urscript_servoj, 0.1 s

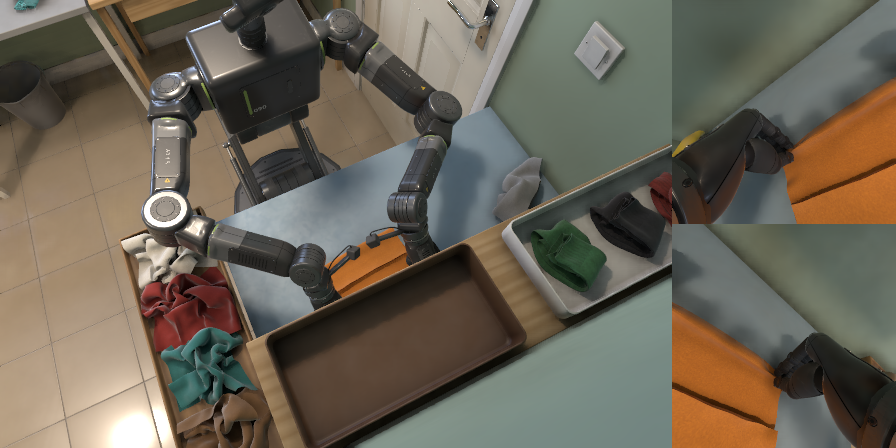R joints 102 23 -101 73 -115 57 -123, 676 -91 20, 1 0 -100, 100 8 1, 0, tips 15 37 125, 21 50 126, 3 51 127, -12 47 121, -28 49 109. L joints 82 27 -69 81 43 -78 55, 659 128 20, 1 0 -100, -100 -7 -1, 0, tips 14 -39 125, 21 -54 127, 4 -52 126, -13 -47 122, -28 -49 109. Torso joints 193. Base. Camera 846 -160 1043, -37 15 -92, 45 89 -3
servoj([1.7796, 0.3958, -1.7696, 1.2825, -2.0071, 0.9961, -2.1462]) # right
rq_move(255) # right
set_thumb([0.015, 0.037, 0.125]) # right
set_index([0.021, 0.050, 0.126]) # right
set_middle([0.003, 0.051, 0.127]) # right
set_ring([-0.012, 0.047, 0.121]) # right
set_little([-0.028, 0.049, 0.109]) # right
servoj([1.4356, 0.4628, -1.2097, 1.4122, 0.7472, -1.3627, 0.9576]) # left
rq_move(255) # left
set_thumb([0.014, -0.039, 0.125]) # left
set_index([0.021, -0.054, 0.127]) # left
set_middle([0.004, -0.052, 0.126]) # left
set_ring([-0.013, -0.047, 0.122]) # left
set_little([-0.028, -0.049, 0.109]) # left
set_torso([0.193])
set_base([0.000, 0.000, 0.0000])

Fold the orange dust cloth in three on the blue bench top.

servoj([1.7918, 0.4011, -1.7700, 1.2981, -2.0164, 1.0034, -2.1357]) # right
set_thumb([0.019, 0.070, 0.110]) # right
set_index([0.019, 0.031, 0.117]) # right
set_middle([0.004, 0.040, 0.121]) # right
set_little([-0.027, 0.049, 0.109]) # right
servoj([1.4410, 0.4724, -1.2056, 1.4366, 0.7369, -1.3702, 0.9666]) # left
set_thumb([0.018, -0.071, 0.110]) # left
set_index([0.019, -0.033, 0.118]) # left
set_middle([0.005, -0.042, 0.121]) # left
set_ring([-0.013, -0.046, 0.122]) # left
set_base([0.000, 0.000, 0.0001])
